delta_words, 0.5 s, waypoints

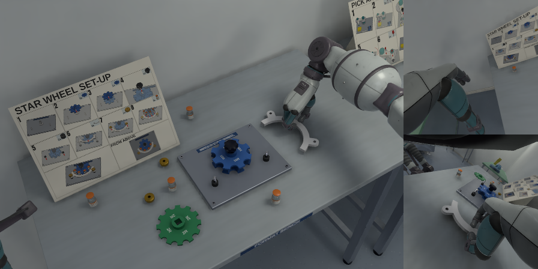R 258 930 909, -1 100 0, -80 -1 -60, 4, tips 24 40 133, 27 74 135, 9 55 81. L -407 632 311, -1 100 0, 75 0 -66, 119, tips 22 14 152, 30 -130 154, 6 -130 154. Camera 946, -4 72 69, 100 6 0

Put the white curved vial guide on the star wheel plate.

R left 30 up 40 near 67 cw 25 close 4t500508497i501492496m500501497 L near 1
